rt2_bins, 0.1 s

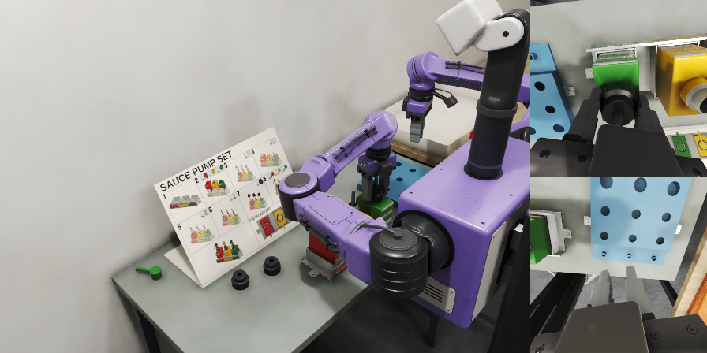R 386 -350 221, 0 0 -100, 26 -97 0, 20. L 382 -148 126, 0 0 -100, 30 95 0, 45. Base. Camera -245 817 925, 63 -56 -54, -69 -72 -7

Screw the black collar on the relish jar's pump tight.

0 128 128 128 128 128 128 201 127 128 128 128 128 87 149 128 128 128
